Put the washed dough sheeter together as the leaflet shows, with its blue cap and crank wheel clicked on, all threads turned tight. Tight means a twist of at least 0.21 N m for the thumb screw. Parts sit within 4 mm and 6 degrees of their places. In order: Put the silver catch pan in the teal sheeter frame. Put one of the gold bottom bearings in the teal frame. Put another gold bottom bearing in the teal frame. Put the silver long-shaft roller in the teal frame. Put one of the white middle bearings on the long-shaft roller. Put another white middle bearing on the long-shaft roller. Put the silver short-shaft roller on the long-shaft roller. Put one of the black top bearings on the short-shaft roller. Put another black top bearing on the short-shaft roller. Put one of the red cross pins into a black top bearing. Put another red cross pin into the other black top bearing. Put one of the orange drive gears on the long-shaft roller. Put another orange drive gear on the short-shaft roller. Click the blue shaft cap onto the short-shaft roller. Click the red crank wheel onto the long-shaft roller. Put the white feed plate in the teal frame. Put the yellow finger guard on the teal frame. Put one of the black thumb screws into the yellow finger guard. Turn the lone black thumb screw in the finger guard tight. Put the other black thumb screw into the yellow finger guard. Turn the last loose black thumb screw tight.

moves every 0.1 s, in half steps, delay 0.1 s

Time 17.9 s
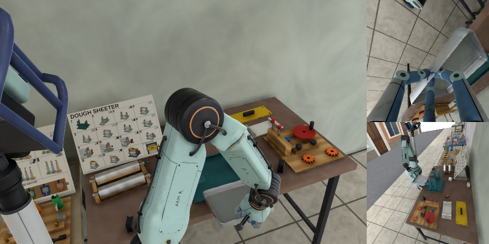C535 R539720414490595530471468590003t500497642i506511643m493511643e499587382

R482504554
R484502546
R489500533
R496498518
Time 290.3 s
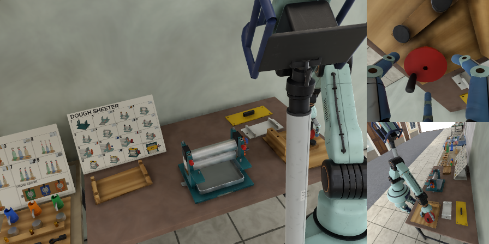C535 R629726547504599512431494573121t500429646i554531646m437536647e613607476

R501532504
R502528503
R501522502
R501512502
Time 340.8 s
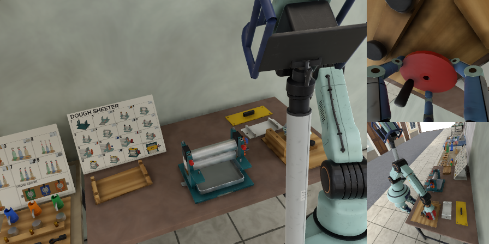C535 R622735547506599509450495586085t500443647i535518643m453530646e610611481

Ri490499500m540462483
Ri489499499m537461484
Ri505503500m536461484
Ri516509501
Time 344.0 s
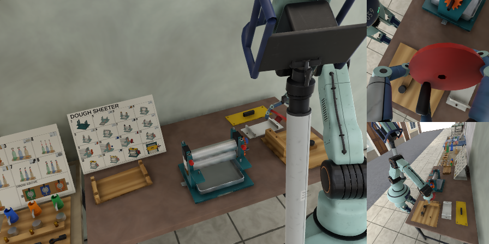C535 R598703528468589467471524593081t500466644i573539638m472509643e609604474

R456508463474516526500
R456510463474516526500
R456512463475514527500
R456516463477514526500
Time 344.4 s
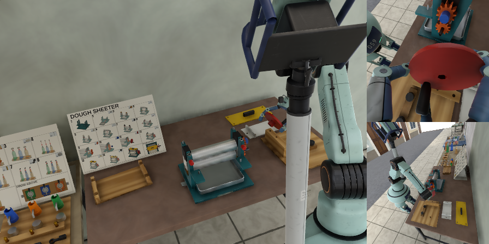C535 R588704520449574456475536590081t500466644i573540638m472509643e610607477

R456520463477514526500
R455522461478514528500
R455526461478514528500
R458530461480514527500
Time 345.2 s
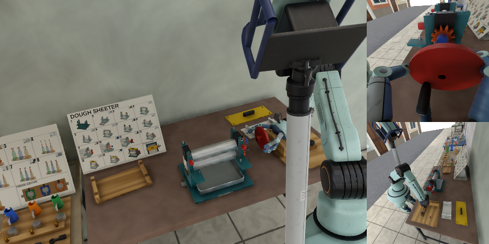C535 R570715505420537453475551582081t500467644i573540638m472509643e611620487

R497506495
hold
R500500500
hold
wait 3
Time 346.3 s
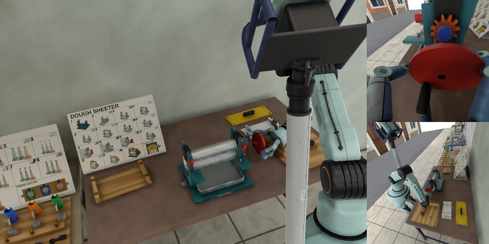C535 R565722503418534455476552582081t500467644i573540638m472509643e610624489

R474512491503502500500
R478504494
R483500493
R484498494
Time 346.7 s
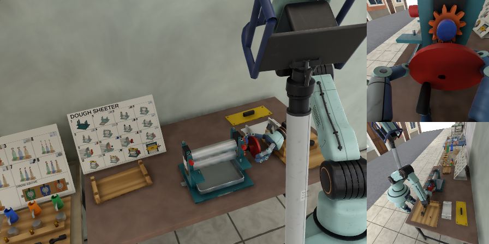C535 R560725501417535456477550583081t500467644i573540638m472509643e607625490

R490498497
R496500498
hold
hold
R492500496
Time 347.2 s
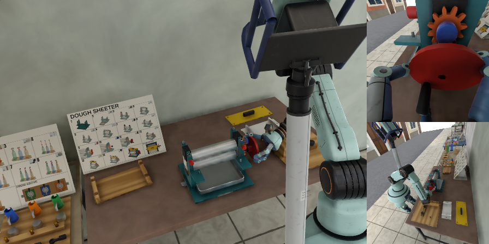C535 R558724501417534456477550583081t500467643i573540638m472509643e606625490

R483500493
R476500490
R476500490
R477500492
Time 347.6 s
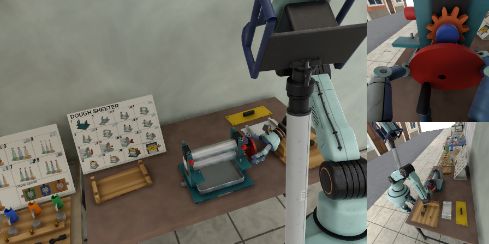C535 R555724500417534456477550583081t500467643i573540638m472509643e604624489

R479500491
hold
R485500493
hold
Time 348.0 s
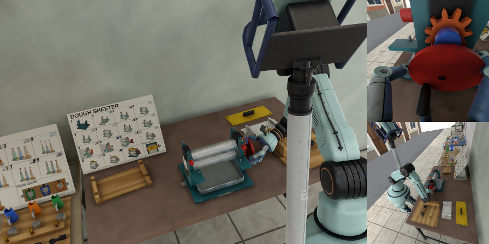C535 R553724499417534457477550583081t500468643i573540638m471509643e602624489

R488500494499498498500
hold
hold
R492502496
R499502498
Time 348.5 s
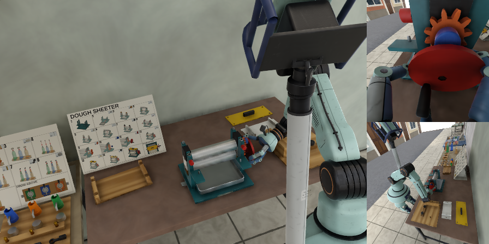C535 R553724499416534457478551583080t500468643i573540638m471508642e602624489

R504500499
R508500501
R508500501
hold
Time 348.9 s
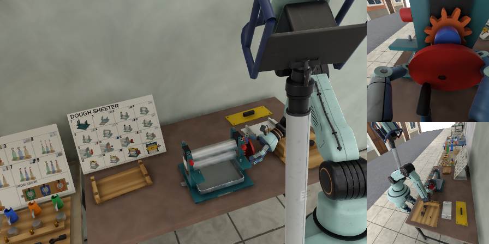C535 R553724499417535456478551583081t500468643i573540638m472509643e602624489

hold
R507500500
R508500501
R508500501
R508500501
hold
R508500501
hold
R503500500
R499500498
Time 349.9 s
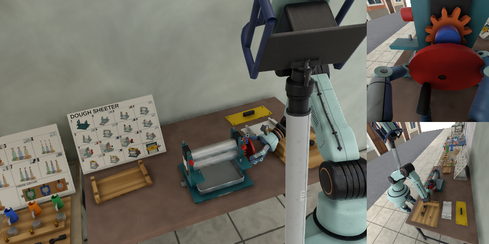C535 R554724499417535456478551583081t500467644i573539638m472509643e603624489

R499500498
R499500498
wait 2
Rt500478502i501500501m486508501
Rt500470501i502502500m480512503
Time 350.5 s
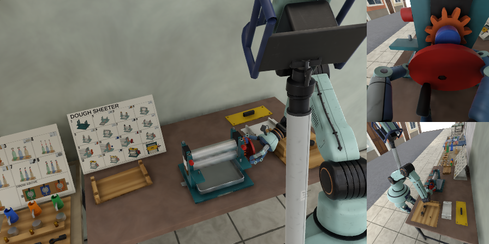C535 R554724499417535456478551583081t500468643i573540638m472509643e603624489

Rt500470500i496500505m483516503
Rt500479499i492498507m482515501
Rt500490501i492498507m482513499
Rt500497502i492498507m486508499
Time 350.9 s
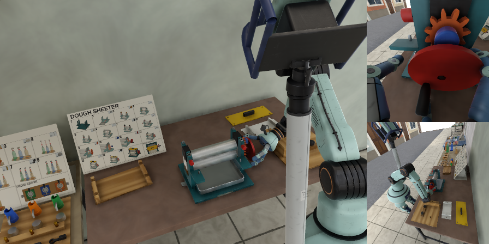C535 R554724499417535456477551583122t500435644i576543639m452524646e603624489

R498504494t500503501i492497506m492503499
Ri489493507m498500500
Rt500502500i486489507
Ri485487506
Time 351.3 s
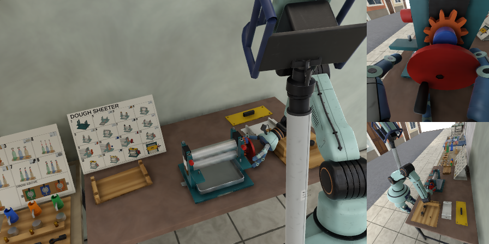C535 R554724500417535457477550583134t500434646i578545641m439531645e603624489

Ri488488505
Ri489489504
R497504492i489491503
R496498501i490494503
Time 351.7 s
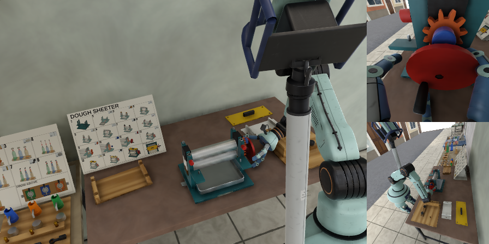C535 R554724500417534456477551583129t500434646i574538642m439531645e603624489

R494494509i492499503
R493492515i498504502
R494492519i502508500
R496494515i509509497
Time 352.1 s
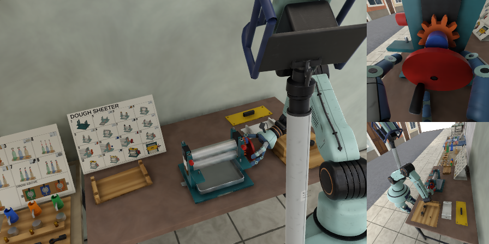C535 R553723502417535456477551583125t500434646i567539645m439531645e602624489

Rt500499501i507504499m500502501
R500500503t500498500i504500500m501503501
Rt500498500i501498502
Rt500498500
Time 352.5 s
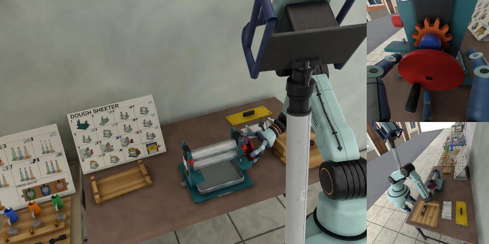C535 R552722504417535456477551583133t500433647i575544643m439533646e602624489

Ri499499501
R503498500m500501501
R517488507
R534480517
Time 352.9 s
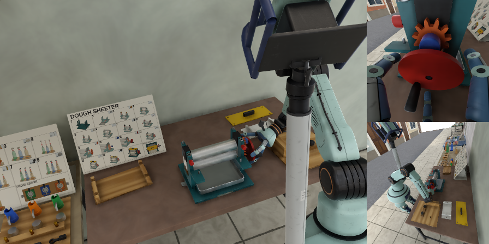C535 R553722504417535456477551583133t500431647i574543645m440534646e602624489

R542476521m501500500
R545474522
R553468526
R558464530
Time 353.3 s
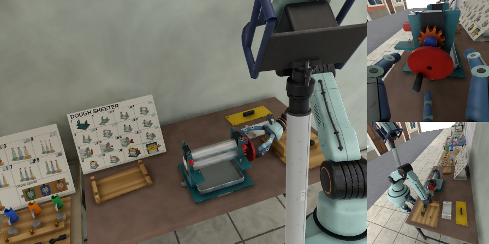C535 R562716509417535456477551583133t500431647i574543645m440534647e607622488

R541476520
hold
hold
hold
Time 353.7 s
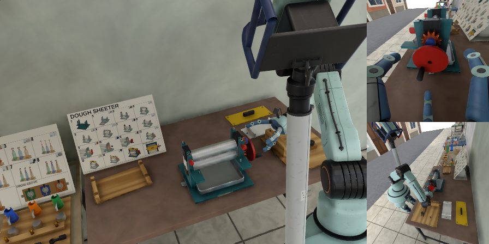C535 R569712512417535456477551583133t500431647i574543645m440534647e612621487

R509468516496500491500t500502500i491495502m505497500
R518438532490498480500t500508500i486492502m510494500
R517444537486498470500i487493501m510494500
R508470539484500467500t500506500i489494500m510494500
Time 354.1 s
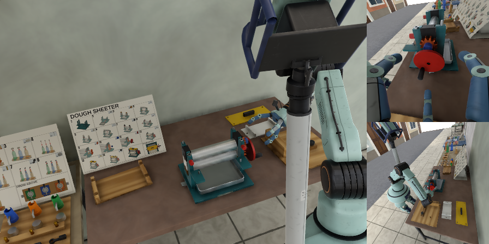C535 R572704516422541453482557580116t500436647i563537647m447530647e611617485

R502488538486500466500t500503500i490494500m510494500
R501496536487502465500t500503500i489494500m510494500
R501500536492504464500t500505500i489494500m510494500
R501502536493506463500t500508500i489494500m510494500
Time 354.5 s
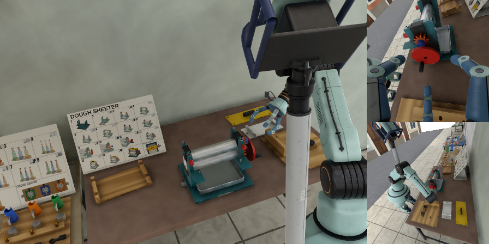C535 R573702524434555449500567574093t500441647i550529646m459523647e608617485

R498506536494508465500t500509500i490494500m511494500
R497510534494508465500t500509500i490494500m511494500
R497512534497510465500t500509500i490494500m511494500
R498514536500512463500t500512500i490494500m506496500
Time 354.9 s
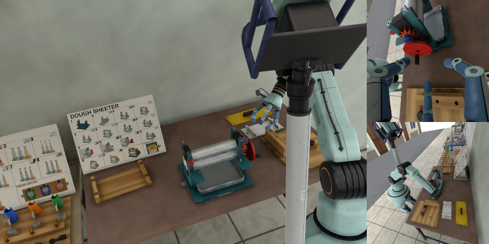C535 R573703531446568449520568570070t500451647i539523647m470517647e605619486

R497516534502514464500t500512500i490494500m505497500
R496516535504516465500t500512500i490494500m504498500
R496518535506516467500t500512500i490494500
R496520535508518467500t500511500i496497500
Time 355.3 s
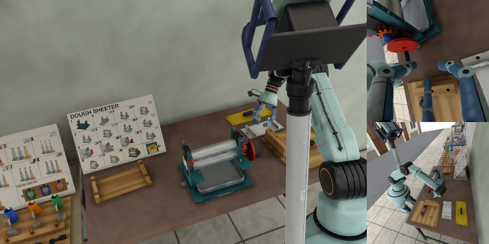C535 R573707540463582456548557567042t500467647i526515647m478513647e601622488

R494520533511518470500t500505500i496498500
R496520532513520471500t500502499i496498499m503498499
R496522532513522471500t500501500i498499500m500500499
R496524535515522472500m499500500
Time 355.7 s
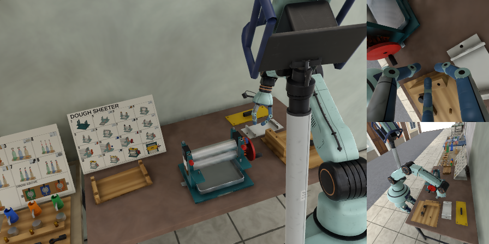C535 R573712548477592467568539562031t500475646i520512646m480511646e596623488

R496526535517522476500
R494526533520524476500
R494526533522524479500
R493526532522524482500
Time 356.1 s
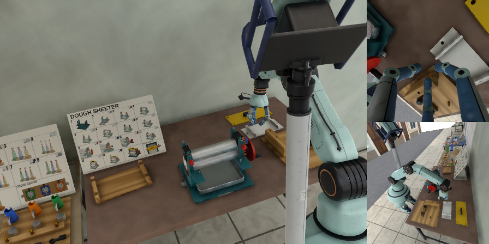C535 R572718556491598482584518552032t500476647i520512647m479512647e592624488

R497526530521522485500
R496524525521520488500
R497516517515514494500
R497508510509508496500
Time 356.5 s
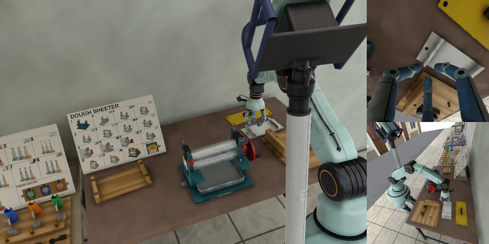C535 R571723563499600497592502539032t500476647i520512647m479512647e589624487

hold
hold
R501500502
hold
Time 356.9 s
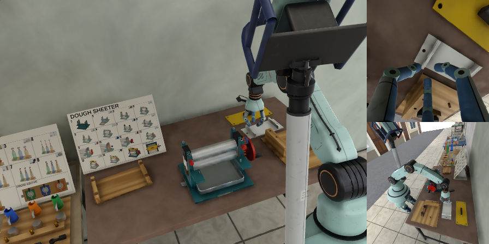C535 R571724563500600500593500537032t500476647i520512647m479512647e588624487

R500500500
hold
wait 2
R500524503
R500548503
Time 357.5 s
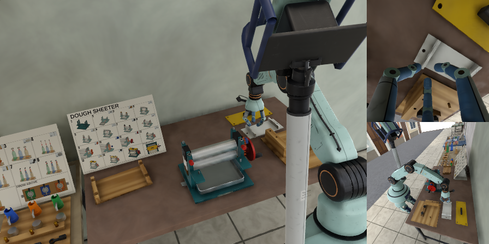C535 R571724564500600500593500537032t500476647i520512647m479512647e588624487

R498558501
R500552500
R500538500
R500526500
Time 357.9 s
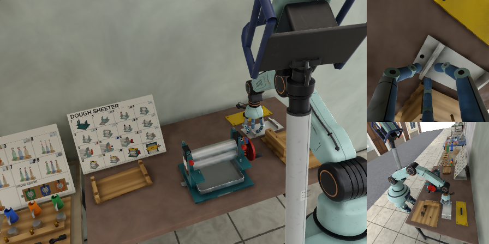C535 R571736564500600500593500537032t500476647i520512647m479512647e587630490

R500512500
hold
hold
R500500500t500505500i496497500m504498500
hold
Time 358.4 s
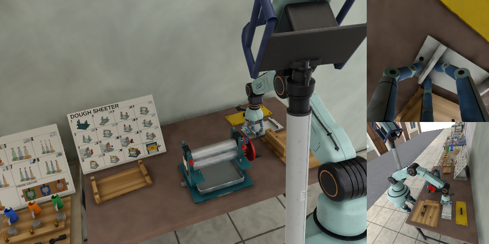C535 R571738564500600500593500537031t500476647i520512647m479512647e587632491

Rt500505500i495497500m505498500
Rt500505500i495498500m505498500
Rt500505500i495498500m504497500
Rt500505500i495497500m505497500
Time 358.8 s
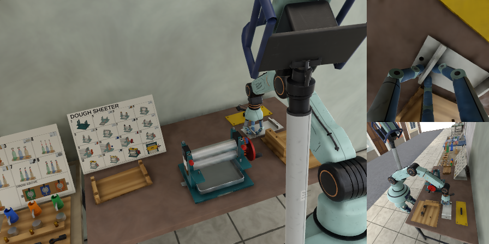C535 R571738564500600500593500537018t500483647i514508647m485509647e587632491

Rt500505500i495497500m505497500
Rt500500499i495497500m505497500
Ri500500499m505497499
Rt500500499m506496499
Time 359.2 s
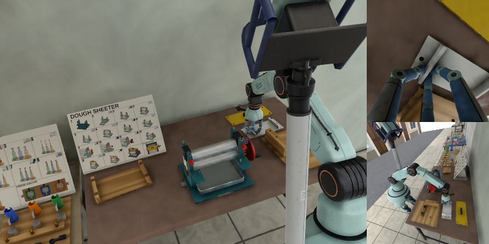C535 R571738564500600500593500537011t500485647i510507648m489507648e587632491

Ri498498499m502498499
Rt500514494i482489490m515491490
Rt500526485i469482476m528483476
Rt500533477i466479466m534479465
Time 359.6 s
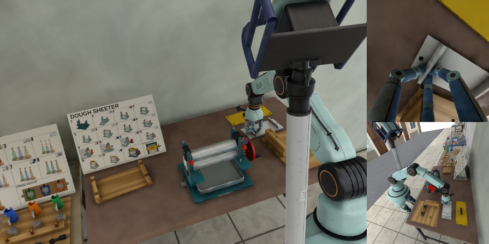C535 R571738564500600500593500537005t500485647i507505646m494505646e587632491

Ri468479467m533479466
Ri467479466m533479465
Rt500530479
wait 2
R500476500
R499450498
R490426497
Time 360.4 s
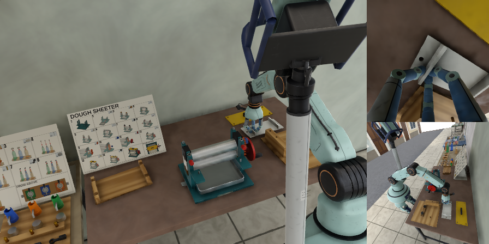C535 R571735564500600500593500537002t500487646i505505645m495505645e587631490

R479410495
R469402488
R462404478499502498500
R456410470
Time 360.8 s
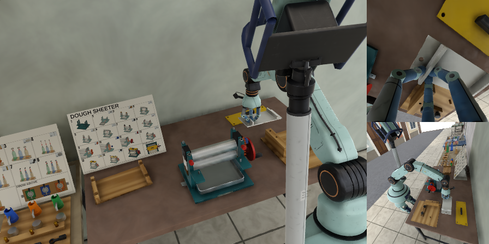C535 R566716562500600500593500537002t500487646i505505645m495505645e587621485

R452414463497502500500
R449420456497502500500
R446426448499502498500
R444434439499504498500
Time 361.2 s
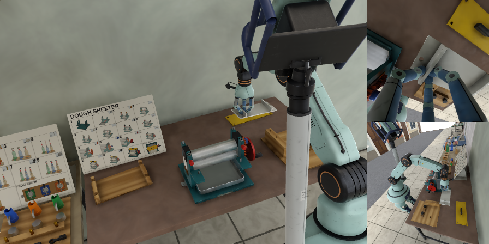C535 R555697553500600499594500535002t500487645i505505645m495505645e584611476

R443438435
R444446429499502498500
R444452425500502500500
R445458419500502500500
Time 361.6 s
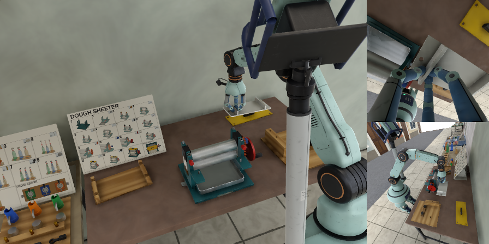C535 R543685538501600499594499533002t500487645i505505645m495505645e581601465

R447462415500502500500
R450470413
R453474411498502501500
R454478408
